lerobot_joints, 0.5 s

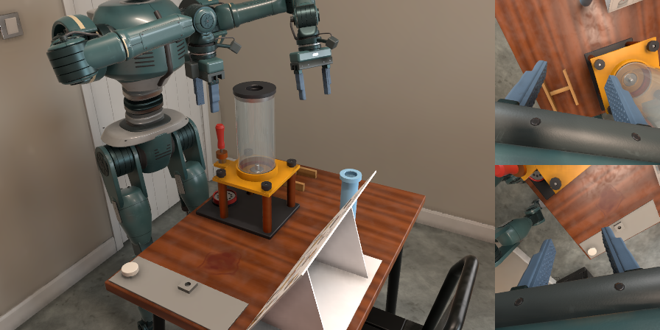R joints 99 26 -83 106 -79 98 -1, 396 -56 407, 0 0 -100, 99 -13 0, 59. L joints 110 58 -105 107 -87 77 32, 489 260 372, 25 -7 -97, -29 -96 0, 73. Torso joints 493. Base. Camera 1273 -725 818, -65 59 -47, 69 73 -4
{"right_j1.pos": 99.5, "right_j2.pos": 26.0, "right_j3.pos": -83.0, "right_j4.pos": 106.3, "right_j5.pos": -78.6, "right_j6.pos": 97.9, "right_j7.pos": -1.0, "right_grip.pos": 54, "left_j1.pos": 109.8, "left_j2.pos": 58.2, "left_j3.pos": -104.8, "left_j4.pos": 107.2, "left_j5.pos": -87.4, "left_j6.pos": 76.6, "left_j7.pos": 31.9, "left_grip.pos": 67, "t1.pos": 493.2, "forward.pos": 0.0, "left.pos": 0.0, "turn_left.pos": 0.0}

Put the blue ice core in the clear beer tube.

{"right_j1.pos": 89.8, "right_j2.pos": 38.1, "right_j3.pos": -88.8, "right_j4.pos": 115.6, "right_j5.pos": -89.6, "right_j6.pos": 91.1, "right_j7.pos": -5.1, "right_grip.pos": 54, "left_j1.pos": 96.7, "left_j2.pos": 38.5, "left_j3.pos": -105.6, "left_j4.pos": 79.7, "left_j5.pos": -90.6, "left_j6.pos": 66.7, "left_j7.pos": 30.5, "left_grip.pos": 67, "t1.pos": 493.2, "forward.pos": 0.0, "left.pos": 0.0, "turn_left.pos": 0.0}
